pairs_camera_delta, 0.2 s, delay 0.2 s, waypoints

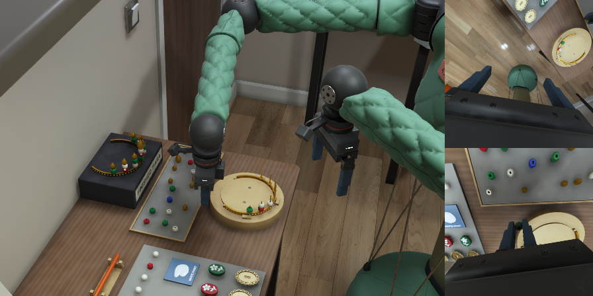R -43 127 1569, -4 79 62, 8 -61 79, 15. L 225 50 1288, -3 79 62, -31 -59 74, 110. Base. Camera 1948, 3 -79 -62

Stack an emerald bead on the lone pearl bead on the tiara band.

R: position x=+93 y=-28 z=-12 rotation rx=+0.6 ry=-5.9 rz=-5.3 grip=-5 | L: position x=-1 y=+1 z=+0 rotation rx=-0.1 ry=+0.0 rz=+0.1 | base forward=+0 left=+0 turn_left=+0.0
